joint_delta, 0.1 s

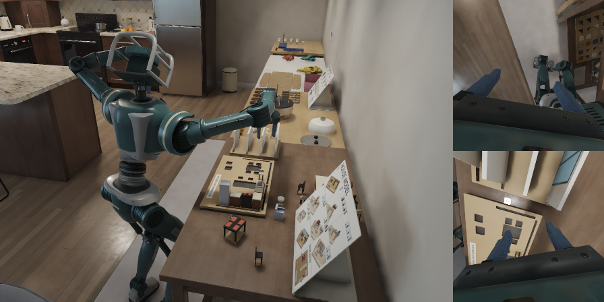R joints 115 48 -114 83 -73 87 -28, 520 -308 164, 0 0 -100, 86 -51 0, 70. L joints 19 119 18 123 -45 103 -142, 254 330 322, 0 0 -100, 0 -100 0, 110. Torso joints 371. Base. Camera -758 -1169 855, 67 59 -46, 67 -75 1

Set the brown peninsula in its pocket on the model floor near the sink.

R505562488483481510475500 B500500500
